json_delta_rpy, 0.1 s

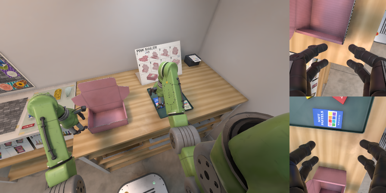R 522 -250 955, 13 9 -99, -99 -8 -14, 88, tips 18 -52 147, 18 52 147, -18 52 147, -18 -51 147. L 491 211 963, 17 -11 -98, -97 -18 -15, 40, tips 18 28 146, 18 -28 147, -18 -28 146, -18 28 147. Base. Head -19 50. Camera 106 -25 1540, 61 -21 -76, -32 -95 0

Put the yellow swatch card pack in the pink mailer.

{"right": {"position": {"x": 12.0, "y": -16.3, "z": -3.9}, "rotation": {"roll": -0.8, "pitch": 0.8, "yaw": 2.6}}}
